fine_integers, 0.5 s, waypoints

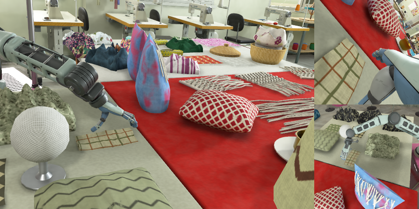R 1108 93 54, 14 -4 -99, 28 96 0, 81, tips 13 -31 89, 18 109 91, 3 111 91, -10 111 87, -26 105 71. Camera 1865 -458 542, -66 65 -38, 67 73 9
110781,9259,5383,4304,29650,-316,8060,1275,-3146,8920,1753,10919,9050,330,11053,9079,-1030,11073,8738,-2575,10463,7055

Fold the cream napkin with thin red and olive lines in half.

107272,8596,12201,4307,29665,-310,8060,1287,-3072,8900,1772,10968,9016,339,11035,9104,-1020,11092,8758,-2596,10537,6943
